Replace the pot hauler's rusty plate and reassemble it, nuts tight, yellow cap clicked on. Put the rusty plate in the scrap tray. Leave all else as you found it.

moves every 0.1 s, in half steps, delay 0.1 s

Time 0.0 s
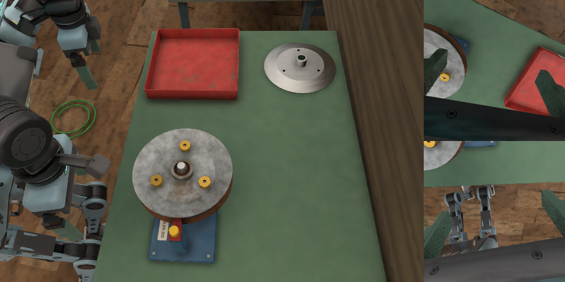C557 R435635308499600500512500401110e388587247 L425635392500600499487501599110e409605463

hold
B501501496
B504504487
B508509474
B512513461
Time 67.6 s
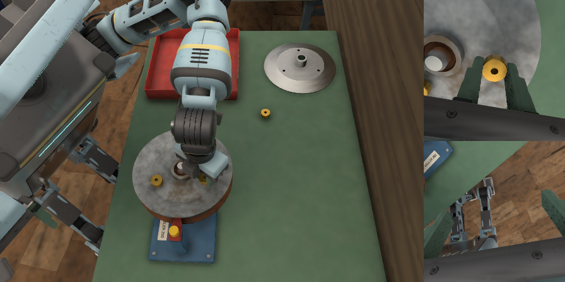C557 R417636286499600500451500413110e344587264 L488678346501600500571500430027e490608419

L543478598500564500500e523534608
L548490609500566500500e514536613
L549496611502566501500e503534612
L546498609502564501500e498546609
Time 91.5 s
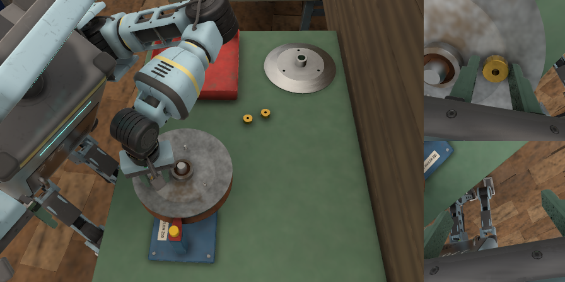C557 R418635286499600500451500413110e344587264 L456685343500600500400500497037e494621409

L500500500500614500500
L500500500501614502500e506520498
L499500498500612500500
L500500500500612500500
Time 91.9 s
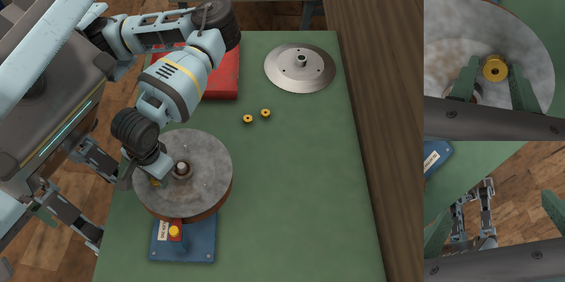C557 R418635286499600500451500413110e344587264 L457685343500600500432501573037e496626409

L498502501502614499500
L500500500500612500500e503518497
L499500498501612502500
L500500500502610499500e501510496
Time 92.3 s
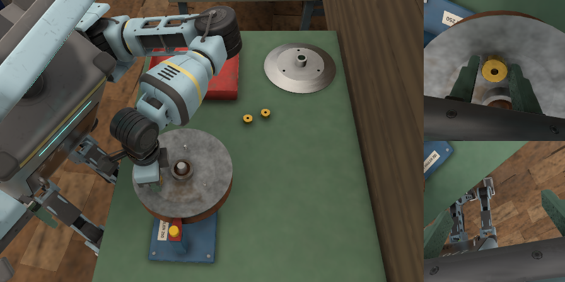C557 R417635286499600500450500413110e344587264 L457685343500600500509500600037e497631408

L498500501500608500500e499502498
L500500500500610500500
L500500500500612500500
L500500500502612499500e503518497
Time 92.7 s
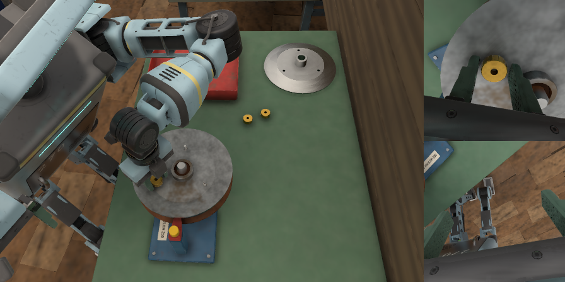C557 R417635286499600500450500413110e344587264 L456685343500600500579500561037e497634408

L500500500502612499500
L500500500500614500500e501512498
L500500500501596502463
L500500500500552500500
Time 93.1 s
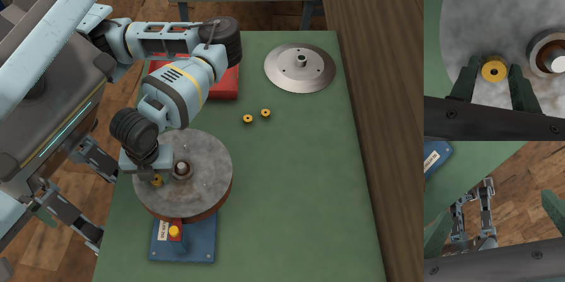C557 R417635286499600500451500413110e344587264 L456685343500600500598500481029e498636407

hold
hold
L500500500500482500500
L500500500500440500500
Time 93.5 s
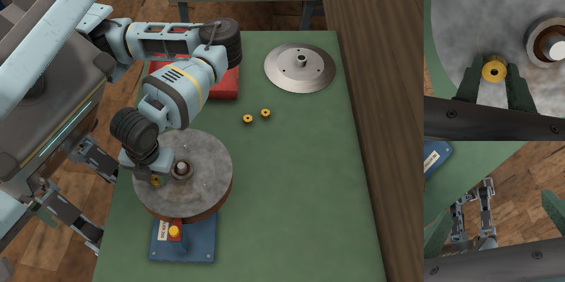C557 R418635286499600500451500413110e344587264 L456685343500600500599500484029e498637407

L500500500500402500500e496480501
L500500500500388500500
L502500499500388500500
L502500499500388500500
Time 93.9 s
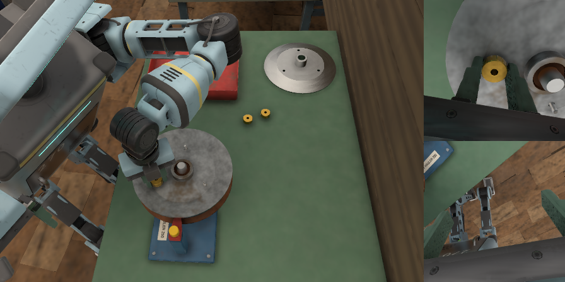C557 R417635286499600500450500413110e344587264 L456685343500600500582500557029e497633408

L502500499499386498500e497478505
L502500499499386498500
L502500499500388500500e495476504
L502500499500388500500
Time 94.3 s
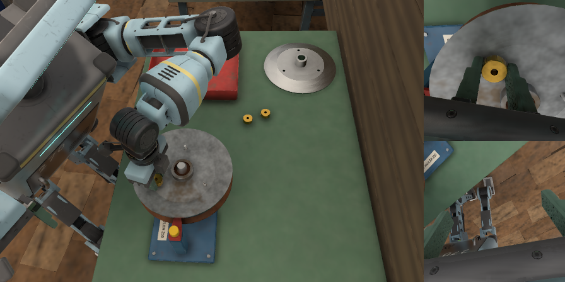C557 R417635286499600500450500413110e344587264 L456685343500600500511500599029e496629408

L502500501499386498500
L502500501499386498500e495478504
L502500501499388498500
L502500501499388498500e492474502
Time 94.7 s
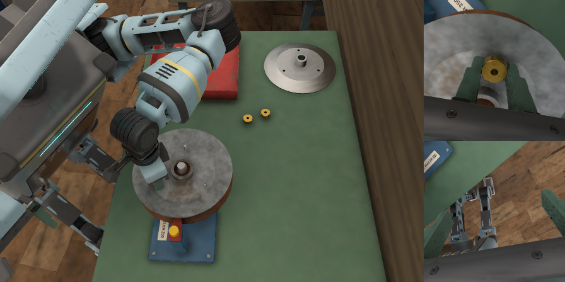C557 R417635286499600500450500413110e344587264 L456685343500600500426500567029e495625409

L502502501499386498500
L502502501499386498500e490470503
L502502501499388498500
L502502501501388498500e487468500
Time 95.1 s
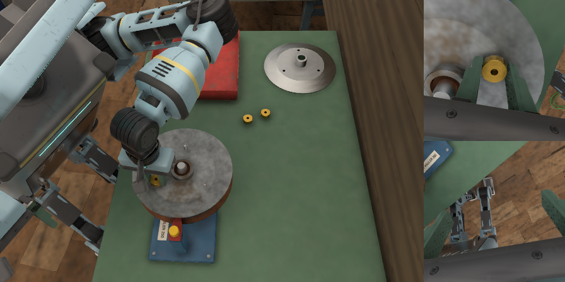C557 R417635286499600500451500413110e344587264 L456685343500600499400500499029e494619409

L502502501501386498500
L502502501501386498500
L503502503501388498500e485468500
L503502503501388498500
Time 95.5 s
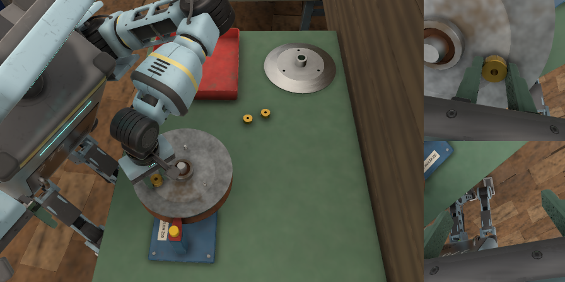C557 R417635286499600500450500413110e344587264 L456685343500600499434499425029e491613409

L503502503501386498500e480464497
L503502503501386498500
L503502503501388498500
L503502503501388498500e474462497
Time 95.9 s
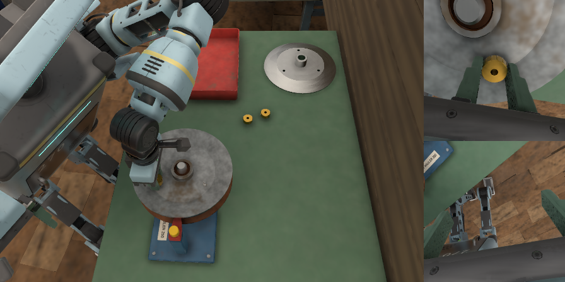C557 R417635286499600500450500413110e344587264 L456684343500600499513499401029e487606409

L505502503502404499500
L505502503502448499500
L505502503501484498500
hold
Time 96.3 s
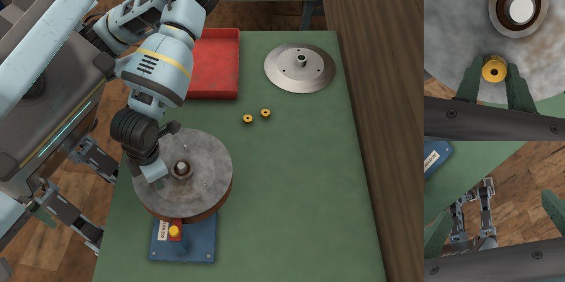C557 R417635286499600500450500413110e344587264 L456684343500600499554499416029e484601409

hold
L505502503502502499510
L505502503502502499508
hold
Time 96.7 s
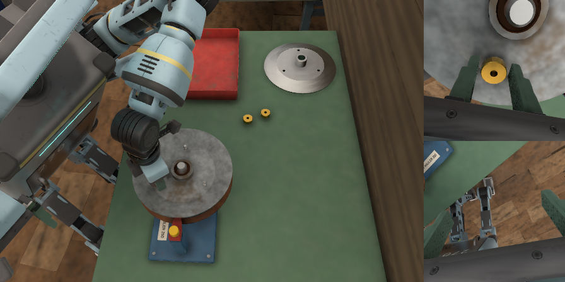C557 R418635286499600500451500413110e344587264 L457685343500600500554500416039e484602409

hold
L498500499499518498500
L498500499500562500500e528540502
L498500501501600502500
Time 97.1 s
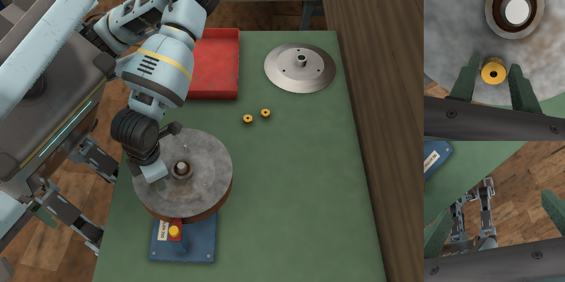C557 R417635286499600500451500413110e344587264 L456685343501600500536500407037e486605409

L502500499501614502500
L500500500500616500500
L498500501500616500500
L500500500500616500500e512526499
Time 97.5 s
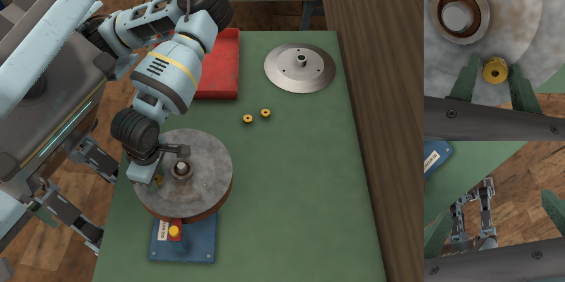C557 R417635286499600500450500413110e344587264 L456685343500600500452500412037e491614409

L500500500500616500500
L499500498500618500500
L500502500500618500500
L500500500500616500500e508524500
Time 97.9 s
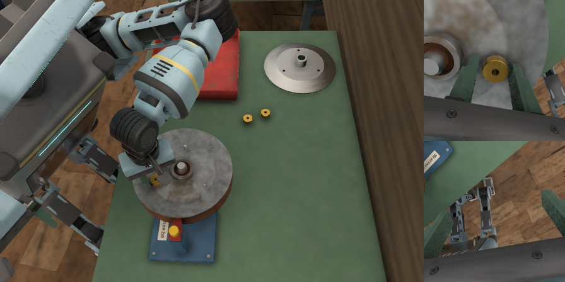C557 R417635286499600500450500413110e344587264 L456685343501600500402501481037e494621409

L500500500500616500500
L500500500502616501500
L500500500502616501500e505520494
L499500498500616500500
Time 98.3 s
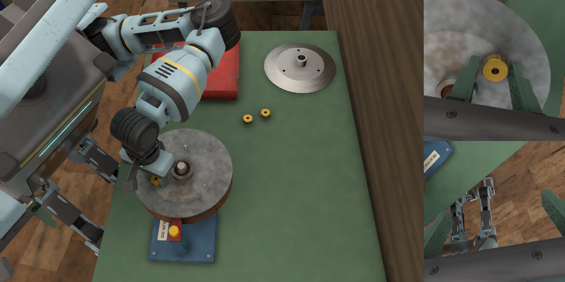C557 R418635286499600500451500413110e344587264 L457685343500600500422500562037e496625409

L498500501500616500500
L498500501500616500500
L500500500500616500500e503518497
L500500500500598500463
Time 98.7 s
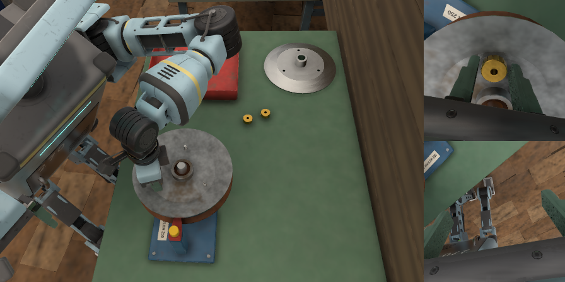C557 R418635286499600500451500413110e344587264 L456685343501600500497500600037e497630408

L500500500500554500500
hold
hold
L500500500502482499500
